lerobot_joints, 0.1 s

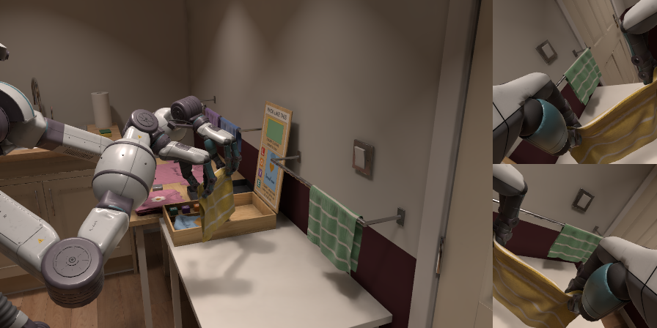R joints 81 30 -52 122 17 -112 73, 714 -81 1095, 25 -3 -97, 91 -34 24, 0, tips 19 47 153, 31 62 155, 6 63 154. L joints 76 34 -37 106 54 -73 13, 793 72 1098, 18 -18 -97, -79 56 -25, 0, tips 19 -50 153, 26 -66 155, 6 -63 154. Torso joints 476. Base. Camera 693 -1214 1543, 12 94 -31, 99 -13 -1
{"right_j1.pos": 80.7, "right_j2.pos": 30.1, "right_j3.pos": -52.2, "right_j4.pos": 121.9, "right_j5.pos": 17.4, "right_j6.pos": -112.1, "right_j7.pos": 72.7, "right_grip.pos": 0, "right_thumb_x.pos": 18.7, "right_thumb_y.pos": 47.5, "right_thumb_z.pos": 153.0, "right_index_x.pos": 30.6, "right_index_y.pos": 61.7, "right_index_z.pos": 154.7, "right_middle_x.pos": 5.9, "right_middle_y.pos": 63.3, "right_middle_z.pos": 154.0, "left_j1.pos": 75.6, "left_j2.pos": 33.6, "left_j3.pos": -36.7, "left_j4.pos": 105.8, "left_j5.pos": 54.0, "left_j6.pos": -72.7, "left_j7.pos": 13.2, "left_grip.pos": 0, "left_thumb_x.pos": 18.6, "left_thumb_y.pos": -49.8, "left_thumb_z.pos": 152.7, "left_index_x.pos": 26.2, "left_index_y.pos": -66.0, "left_index_z.pos": 155.3, "left_middle_x.pos": 5.6, "left_middle_y.pos": -63.3, "left_middle_z.pos": 154.1, "t1.pos": 476.0, "forward.pos": 0.0, "left.pos": 0.0, "turn_left.pos": 0.0}

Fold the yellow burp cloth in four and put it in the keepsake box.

{"right_j1.pos": 80.3, "right_j2.pos": 29.9, "right_j3.pos": -52.5, "right_j4.pos": 122.2, "right_j5.pos": 16.8, "right_j6.pos": -113.5, "right_j7.pos": 73.5, "right_grip.pos": 0, "right_thumb_x.pos": 24.5, "right_thumb_y.pos": 75.8, "right_thumb_z.pos": 141.7, "right_index_x.pos": 28.2, "right_index_y.pos": 42.1, "right_index_z.pos": 146.0, "right_middle_x.pos": 6.6, "right_middle_y.pos": 54.7, "right_middle_z.pos": 149.7, "left_j1.pos": 75.5, "left_j2.pos": 33.5, "left_j3.pos": -36.9, "left_j4.pos": 105.1, "left_j5.pos": 55.3, "left_j6.pos": -72.3, "left_j7.pos": 11.4, "left_grip.pos": 0, "left_thumb_x.pos": 25.1, "left_thumb_y.pos": -77.6, "left_thumb_z.pos": 140.9, "left_index_x.pos": 28.8, "left_index_y.pos": -44.8, "left_index_z.pos": 146.2, "left_middle_x.pos": 6.4, "left_middle_y.pos": -54.5, "left_middle_z.pos": 149.8, "t1.pos": 476.0, "forward.pos": 0.0, "left.pos": 0.0, "turn_left.pos": 0.0}
